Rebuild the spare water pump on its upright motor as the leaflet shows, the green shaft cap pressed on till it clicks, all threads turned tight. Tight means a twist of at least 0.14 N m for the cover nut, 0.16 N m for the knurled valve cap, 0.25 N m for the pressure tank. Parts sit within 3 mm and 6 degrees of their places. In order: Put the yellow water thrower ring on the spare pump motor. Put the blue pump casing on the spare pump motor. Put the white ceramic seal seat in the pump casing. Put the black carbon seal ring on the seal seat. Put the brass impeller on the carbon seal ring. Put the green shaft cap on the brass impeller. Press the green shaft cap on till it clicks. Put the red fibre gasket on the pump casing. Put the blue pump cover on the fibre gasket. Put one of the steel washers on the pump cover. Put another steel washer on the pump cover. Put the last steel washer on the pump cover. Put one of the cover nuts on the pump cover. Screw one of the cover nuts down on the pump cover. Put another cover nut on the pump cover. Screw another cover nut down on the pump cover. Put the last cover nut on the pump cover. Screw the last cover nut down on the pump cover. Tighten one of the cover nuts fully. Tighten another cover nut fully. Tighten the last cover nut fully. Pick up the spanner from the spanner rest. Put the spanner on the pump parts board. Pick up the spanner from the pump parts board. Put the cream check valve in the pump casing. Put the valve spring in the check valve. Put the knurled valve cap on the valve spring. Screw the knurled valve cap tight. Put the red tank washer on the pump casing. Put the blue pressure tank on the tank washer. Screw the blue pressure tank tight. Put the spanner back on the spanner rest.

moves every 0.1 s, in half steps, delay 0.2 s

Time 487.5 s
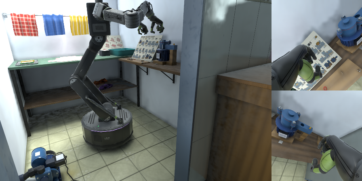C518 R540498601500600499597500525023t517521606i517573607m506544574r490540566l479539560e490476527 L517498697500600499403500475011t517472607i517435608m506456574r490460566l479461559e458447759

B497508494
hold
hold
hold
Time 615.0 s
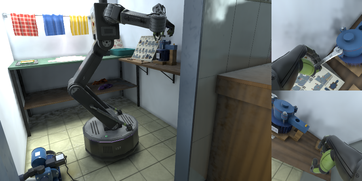C518 R561505588500600500588500547023t517521606i517573607m506544574r490540566l479539560e530483505 L555511687502600499401502484008t515466625i524442625m506443625r490457556l478458551e460455717

L500496500
hold
L496496498501492499500
L490496498501486499500
L488498495500484500500
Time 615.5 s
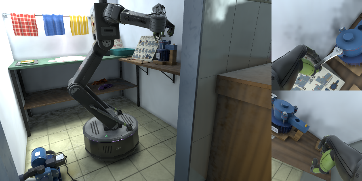C518 R561505588500600500588500547023t517521606i517573607m506544574r490540566l479539560e530483505 L554511687502600500402502481008t515466625i524442625m506443625r490457556l478458551e460455717

L486498496500484500500e501490499
L486498502
L487496509
L485496516
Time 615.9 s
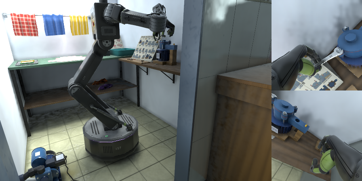C518 R561505588500600500588500547023t517521606i517573607m506544574r490540566l479539560e530483505 L552510687503600500404502472008t515465624i524442625m506442625r490457556l478458551e459454717

L485490519
L489478512500496500500
L497468500500492503500
L507470481503482506500
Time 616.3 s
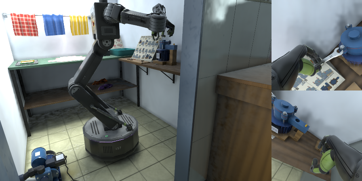C518 R561505588500600500588500547023t517521606i517573607m506544574r490540566l479539560e530483505 L550509691503600500404502471008t515465624i524442625m506442625r490457556l478458551e456453718

L515478468507472510500
L519484459509468510500
L521486457509466510500
L519486459508466509500e567472446
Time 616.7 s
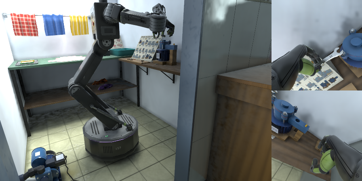C518 R561505588500600500588500547023t517521606i517573607m506544574r490540566l479539560e530483505 L552504685496600503411498455008t515465624i524442625m506442625r490457556l478458551e465449713

L515488460508466509500e566476441
L512492460507470507500
L512498462503476506500
L510504467501480504500
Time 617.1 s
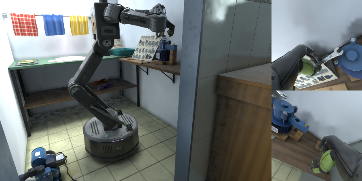C518 R561505588500600500588500547023t517521606i517573607m506544574r490540566l479539560e530483505 L556502677489599507425496434008t515465624i524442625m506442625r490457556l478458551e479445701

L508506466503482503500
L506506468501482501500
L504506472501484501500
L501502483501490501500
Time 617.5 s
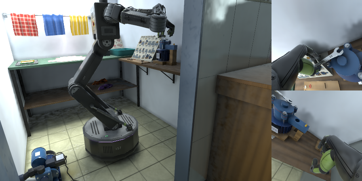C518 R561505588500600500588500547023t517521606i517573607m506544574r490540566l479539560e530483505 L558504669485599506435495424008t515465624i524442625m506442625r490457556l478458551e486446693

L499500493500496500500
hold
hold
L497496503
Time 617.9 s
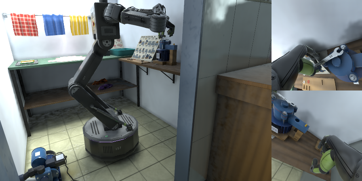C518 R561505588500600500588500547023t517521606i517573607m506544574r490540566l479539560e530483505 L559505667484599506439495421008t515465624i524442625m506442625r490457556l478458551e489446690

hold
hold
L497496503
hold
hold
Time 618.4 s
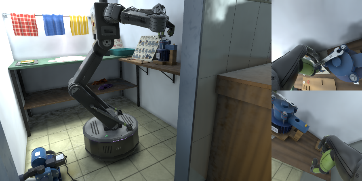C518 R561505588500600500588500547023t517521606i517573607m506544574r490540566l479539560e530483505 L559505667484599506439495421008t515465624i524442625m506442625r490457556l478458551e488446690

hold
L501504501499500496500
L504512502499500493500
L501510501
hold
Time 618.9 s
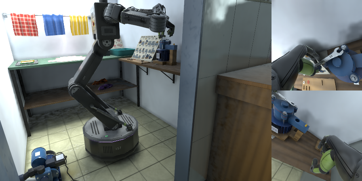C518 R561505588500600500588500547023t517521606i517573607m506544574r490540566l479539560e530483505 L560505667486599505439496421008t515465624i524442625m506442625r490457556l478458551e488447691

hold
hold
hold
L497498500
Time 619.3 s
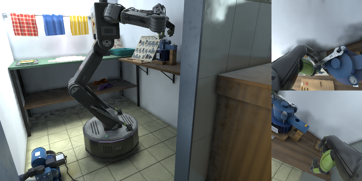C518 R561505588500600500588500547023t517521606i517573607m506544574r490540566l479539560e530483505 L560506667487599505439496421008t515465624i524442625m506442625r490457556l478458551e488447691

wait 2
L499498499
L501500499500502500500
L503500497
L503498497
L503498497
L504498499
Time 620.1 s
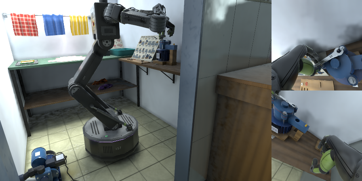C518 R561505588500600500588500547023t517521606i517573607m506544574r490540566l479539560e530483505 L561507667487599506438496422008t515465624i524442625m506442625r490457556l478458551e489448690

L506500497
L506500497
L506498497
L504498499
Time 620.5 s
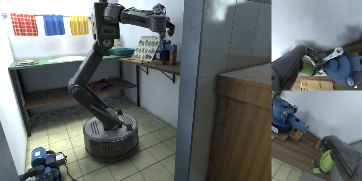C518 R561505588500600500588500547023t517521606i517573607m506544574r490540566l479539560e530483505 L562507666487599505438496422008t515465624i524442625m506442625r490457556l478458551e490448689

hold
hold
hold
L500498503500504500500
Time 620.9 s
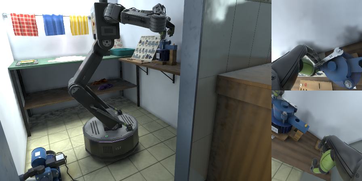C518 R561505588500600500588500547023t517521606i517573607m506544574r490540566l479539560e530483505 L563507666487599505438496422008t514465624i524442625m506442625r490457556l478458551e491448688

L503498503500508500500
L504498507500510500500
L504498507500512500500e496494504
L507498507501516499500
L508496509501516499500t503483494i499506498
